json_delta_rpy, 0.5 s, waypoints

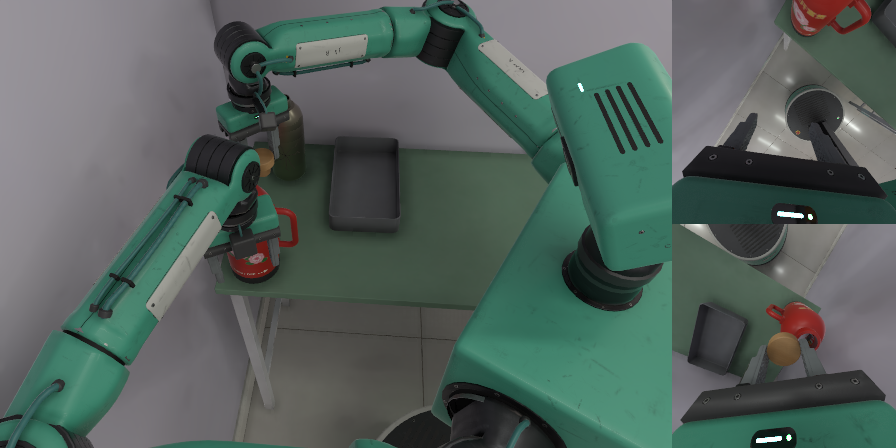R 618 -74 331, -1 1 -100, 36 93 0, 45. L 491 113 313, 0 0 -100, -56 -83 0, 77. Base. Camera 113 408 957, 37 -53 -77, -82 -57 -1

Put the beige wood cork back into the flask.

{"right": {"position": {"x": 37.9, "y": 29.6, "z": -0.9}, "rotation": {"roll": 0.1, "pitch": -0.7, "yaw": 0.0}, "grip": 0.31}, "left": {"position": {"x": -0.1, "y": 0.1, "z": 0.0}}, "base": {"forward": 0.1, "left": 0.0, "turn_left": 0.0}}
